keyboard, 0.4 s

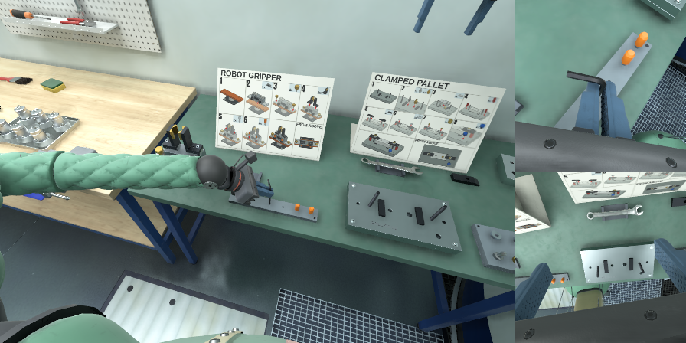R 463 227 658, 0 100 0, 99 0 -15, 110. L 34 611 432, 75 64 15, 20 0 -98, 5. Base. Head 8 49. Camera 1556, 0 76 64, 100 0 0

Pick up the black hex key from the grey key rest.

L> f7 x4
